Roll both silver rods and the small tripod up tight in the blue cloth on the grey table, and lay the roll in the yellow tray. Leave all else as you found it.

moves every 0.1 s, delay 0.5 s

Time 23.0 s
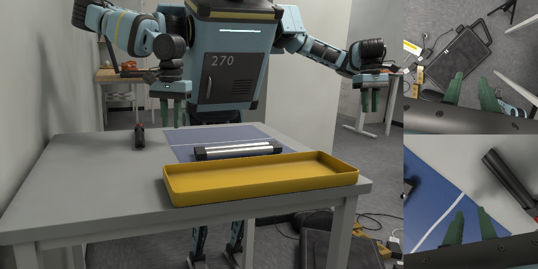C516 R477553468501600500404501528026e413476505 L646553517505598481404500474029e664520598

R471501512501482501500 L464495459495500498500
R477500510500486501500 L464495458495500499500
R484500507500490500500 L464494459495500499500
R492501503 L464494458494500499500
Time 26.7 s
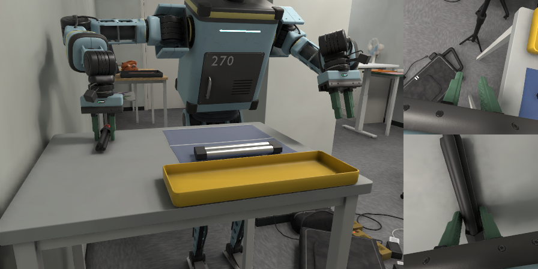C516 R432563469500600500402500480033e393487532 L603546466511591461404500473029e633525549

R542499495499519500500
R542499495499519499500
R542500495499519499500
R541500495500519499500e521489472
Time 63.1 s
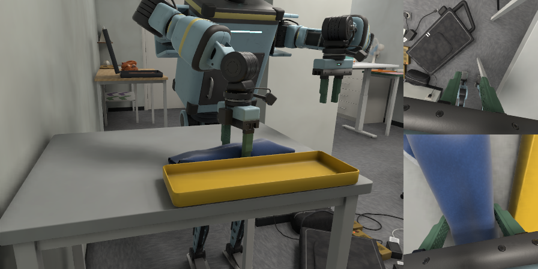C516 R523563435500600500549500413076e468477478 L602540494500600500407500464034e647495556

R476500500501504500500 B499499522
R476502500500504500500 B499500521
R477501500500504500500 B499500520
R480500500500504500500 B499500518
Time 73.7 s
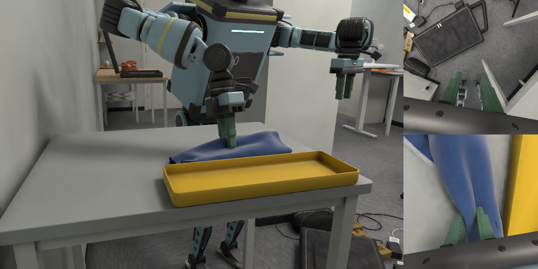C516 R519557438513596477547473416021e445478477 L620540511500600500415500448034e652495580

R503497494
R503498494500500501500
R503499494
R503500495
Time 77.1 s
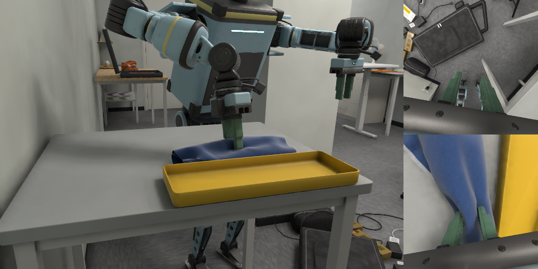C516 R523557433513596477547474416027e449479476 L620540511500600500415500448034e652495580

R500501499500500500490
R500501499500500500490
hold
hold
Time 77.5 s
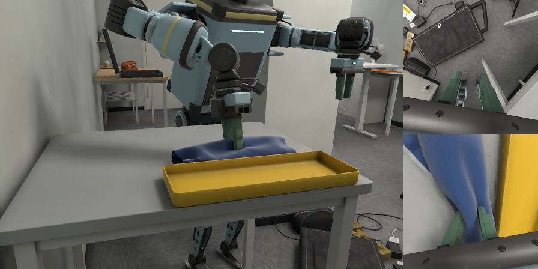C516 R523557433513596477547473416022e449479476 L620540511500600500415500448034e652495580

hold
R500499500
R500496500e501495500
R500492499
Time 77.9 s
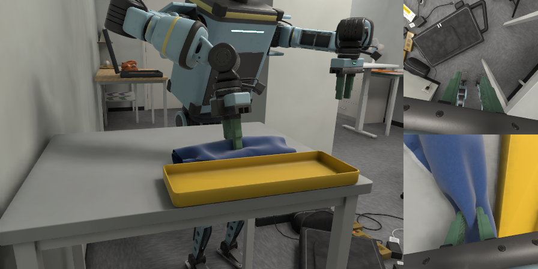C516 R523557433513596477547473416021e449479476 L620540511500600500415500448034e652495580

R501489500
R500487500
R500487500
R500485500
R500484500500501500500
R501483499500503500500
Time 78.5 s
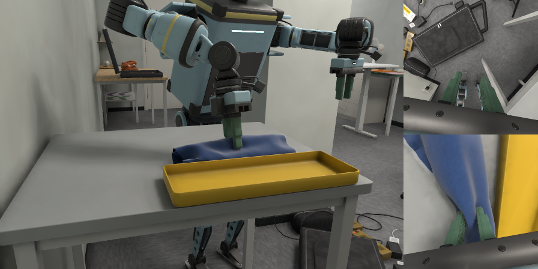C516 R523555433513596477547473416021e449477476 L620540511500600500415500448034e652495580

R502484499501506500500
R503486498501508500500
R503489498501509500500
R503492499500510500500
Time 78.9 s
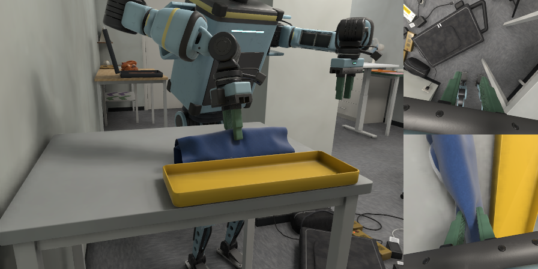C516 R523550433513596477547473416021e448476476 L620540511500600500415500448034e652495580

R503493499500510500500
R502494499501508501500
R501495499501505500500
R501497500500503500500
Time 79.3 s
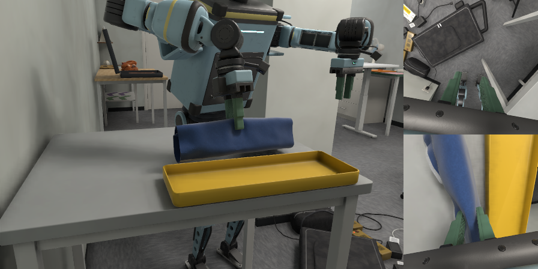C516 R523543432510597477539475412021e449474476 L620540511500600500415500448034e652495580

hold
hold
hold
hold
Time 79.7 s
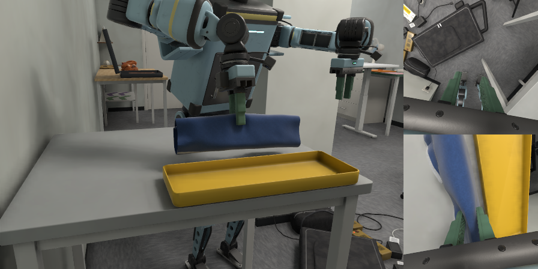C516 R524541432507597477528476407021e452472475 L620540511500600500415500448034e652495580

hold
hold
hold
R500496498
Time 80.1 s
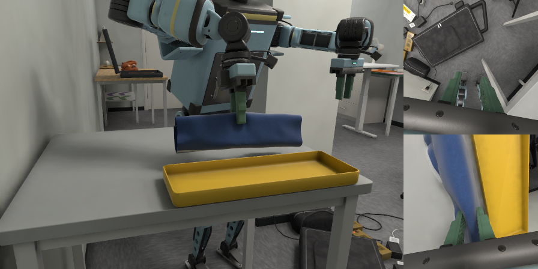C516 R524541432506597477526476406021e452472475 L620540511500600500415500448034e652495580

R501492494499499499500
R502488489499499498500e502495500
R503488484499499498500e505495499
R505491477e511496497
R507496472e519499494
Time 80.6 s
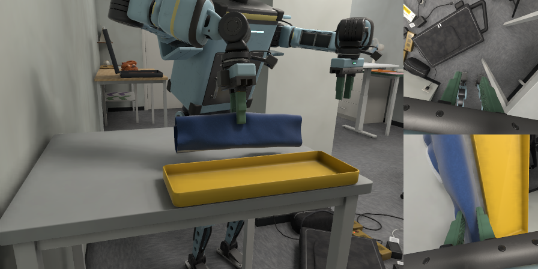C516 R524541432506597477526476407021e452472475 L620540511500600500415500448034e652495580

R508498469
R509499469
R508501470
R508501472
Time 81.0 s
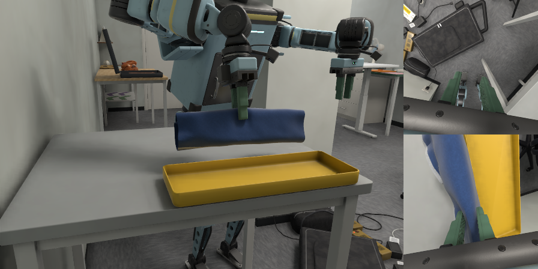C516 R525536426509597476527474407021e454471475 L620540511500600500415500448034e652495580

R506507476
R505513481
R503517486
R502517491
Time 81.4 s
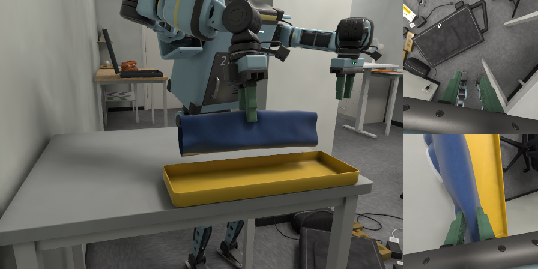C516 R529536413509597476527475407021e465472472 L620540511500600500415500448034e652495580

R501517495
R501515498
R501514500
R500514500
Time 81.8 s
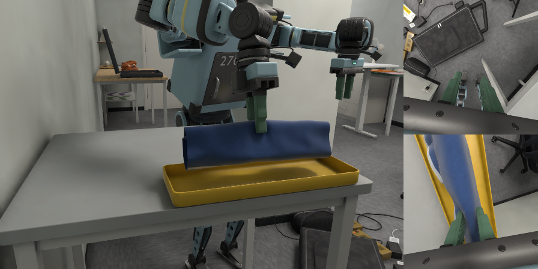C516 R532541404509597476527475407021e473476470 L620540511500600500415500448034e652495580

R499512501
R499509501
R499509502
R500509502
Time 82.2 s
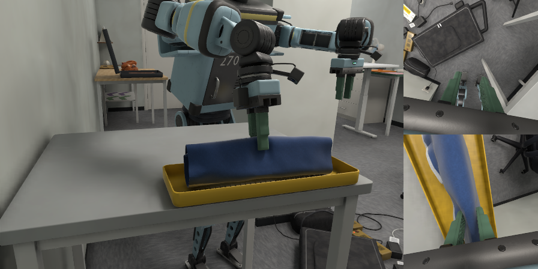C516 R532548402509597476527474407021e476480470 L620540511500600500415500448034e652495580

R500507501
R499505500
hold
hold
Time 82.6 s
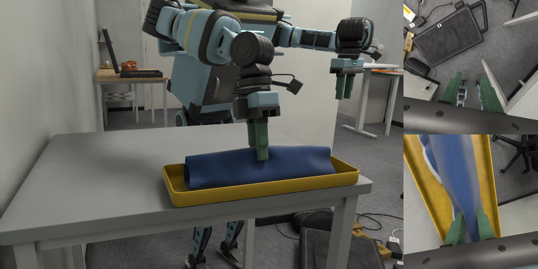C516 R532552402509597476527474407021e476482470 L620540511500600500415500448034e652495580

R500501500
hold
hold
hold
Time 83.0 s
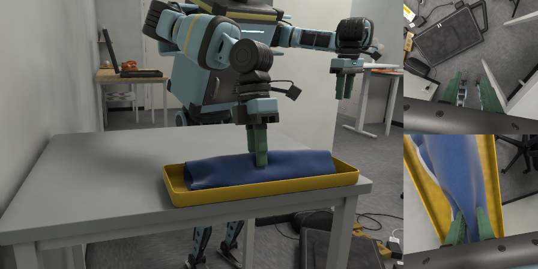C516 R532555402510597476527474407021e476483470 L620540511500600500415500448034e652495580

R500501500500499500510
R500501500500499500505
hold
hold
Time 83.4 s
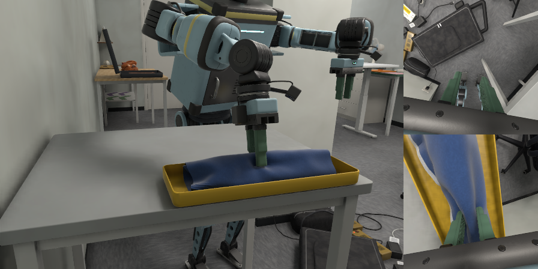C516 R532555402509597476527474407021e476483470 L620540511500600500415500448034e652495580

hold
R500497500
R500493501
R499485504
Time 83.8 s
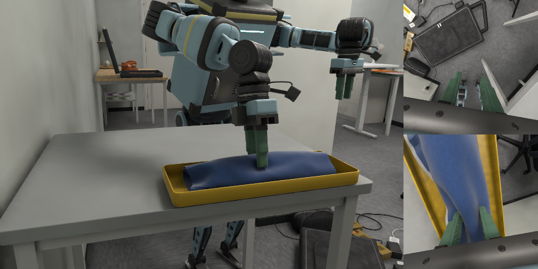C516 R532556402510597476527474407031e475483470 L620540511500600500415500448034e652495580

R498476507e491483501
R496469512
R494466519
R493468523
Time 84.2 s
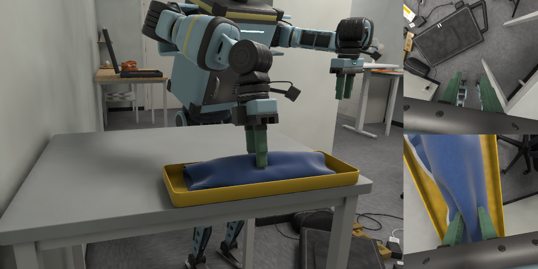C516 R532555402510597476527474407026e475483470 L620540511500600500415500448034e652495580

R494471523
R496480517
R498491508
hold
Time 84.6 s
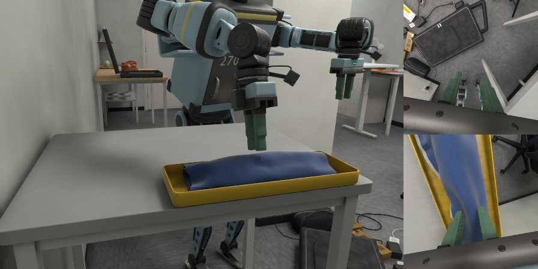C516 R531544407510596476528474407026e468475471 L620540511500600500415500448034e652495580

hold
hold
R500500500500501500500
hold
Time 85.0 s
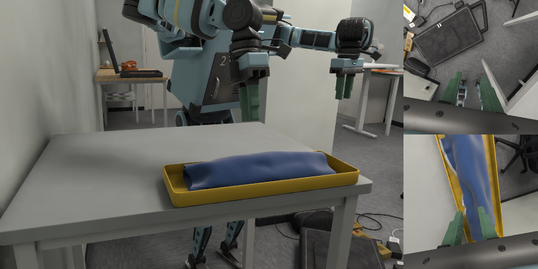C516 R528533415509596475528474408026e461470473 L620540511500600500415500448034e652495580

R500501500500500500500
hold
hold
hold
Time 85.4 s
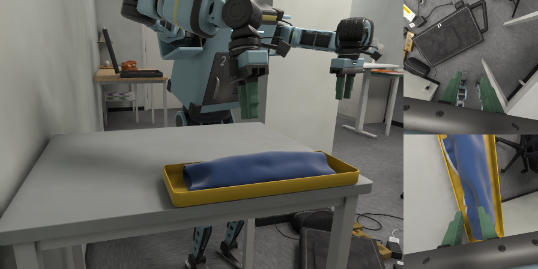C516 R528533415509597476528474407026e461470473 L620540511500600500415500448034e652495580

hold
hold
hold
hold
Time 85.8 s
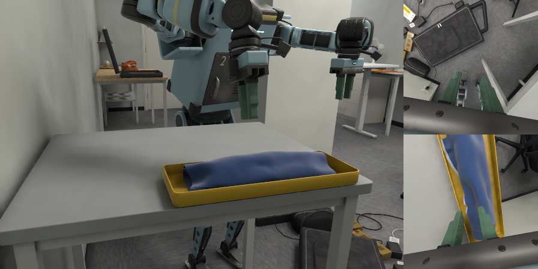C516 R528534415509597476527474407026e461470473 L620540511500600500415500448034e652495580

hold
hold
hold
hold
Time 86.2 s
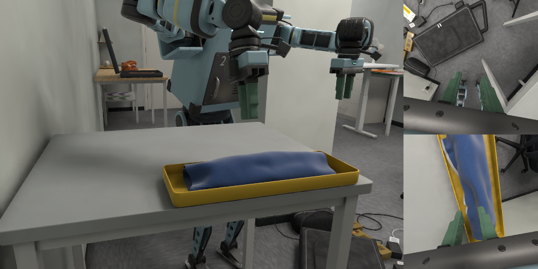C516 R528534415509597476527474407026e461470473 L620540511500600500415500448034e652495580

hold
hold
hold
hold
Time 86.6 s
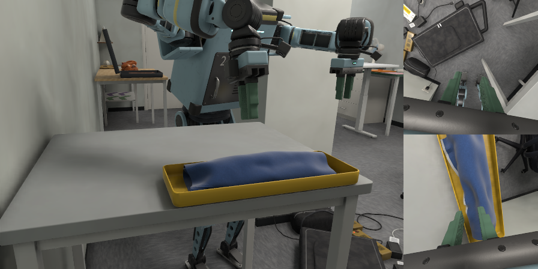C516 R528534415509597476527474407026e461470473 L620540511500600500415500448034e652495580

done
